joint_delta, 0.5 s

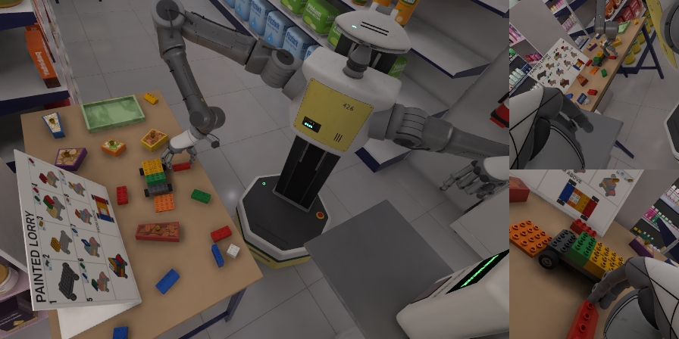R joints 85 90 -113 138 -144 75 -56, 414 -409 24, 3 -3 -100, 76 -65 5, 64, tips 12 11 134, 26 88 135, 5 94 134, -11 44 72. L joints -35 86 88 131 145 -94 -16, 269 399 378, 0 0 -100, -42 91 0, 55, tips 11 -2 134, 16 -100 136, 7 -47 80, -11 -44 71. Torso joints 614. Base. Camera 923 55 867, -60 -20 -77, -49 86 16

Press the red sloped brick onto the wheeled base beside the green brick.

R498502496485516468483469t504541491i499477497m501479497r500500495 L500502500499500500501499t500499500m500500500r500500499 B500500500
